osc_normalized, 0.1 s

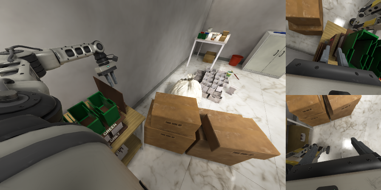R 268 -362 405, 36 14 -92, 36 -93 0, 110. L 375 493 282, -1 -39 -92, -98 -16 8, 24. Base. Head 38 43. Camera 106 51 636, 57 45 -68, 62 -79 0

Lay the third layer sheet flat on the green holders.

[0.000, 0.000, 0.000, 0.000, 0.000, 0.000, -1.00, 0.000, 0.000, 0.000, 0.000, 0.000, 0.000, 0.56, 0.100, 0.000, 0.000, 0.000, 0.000]
